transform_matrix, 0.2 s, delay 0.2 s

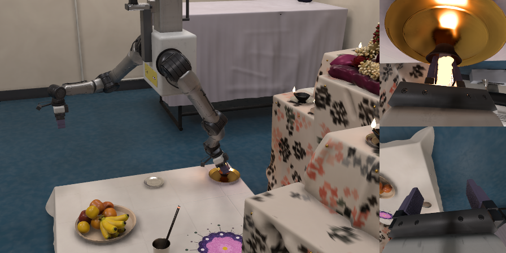R 510 -327 323, 0 0 -100, 0 -100 0, 94. L -333 6 41, -43 25 -87, -51 -86 0, 20. Base. Camera 621 1885 1199, -33 -86 -39, -93 36 1
right matrix: 1.000 0.000 0.000 0.510 0.000 -1.000 0.000 -0.327 0.000 0.000 -1.000 0.323; gripper: 0.094
left matrix: 0.748 -0.507 -0.429 -0.333 -0.439 -0.862 0.253 0.006 -0.499 -0.001 -0.867 0.041; gripper: 0.020
base: 0.000 0.000 0.000

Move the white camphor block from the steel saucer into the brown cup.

left matrix: 0.748 -0.507 -0.429 -0.332 -0.439 -0.862 0.253 0.006 -0.498 -0.001 -0.867 0.041; gripper: 0.035
